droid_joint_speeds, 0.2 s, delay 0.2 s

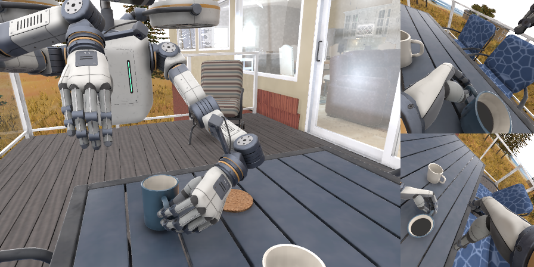R joints 95 22 -79 90 -120 88 -115, 531 -22 951, 0 0 -100, 100 0 0, 96, tips 15 -12 123, 21 106 124, 4 106 125, -13 107 122, -28 104 102. L joints 48 16 -17 40 89 -69 -14, 570 66 781, -27 -82 -50, -95 32 -1, 0, tips 15 -38 124, 20 -50 123, 4 -55 126, -13 -52 122, -28 -51 110. Torso joints 460. Camera 997 12 1078, -91 28 -31, 30 95 -3

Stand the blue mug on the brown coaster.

[0.00, 0.00, 0.00, 0.00, 0.00, 0.00, 0.00, 0.00, 0.000, 0.000, 0.000, 0.000, 0.000, 0.000, 0.000, 0.000, 0.000, 0.000, 0.000, 0.000, 0.000, 0.000, 0.000, 0.01, 0.05, -0.02, 0.18, -0.05, -0.03, 0.21, 1.00, 0.000, 0.000, 0.000, 0.000, 0.000, 0.000, 0.000, 0.000, 0.000, 0.000, 0.000, 0.000, 0.000, 0.000, 0.000, 0.000]
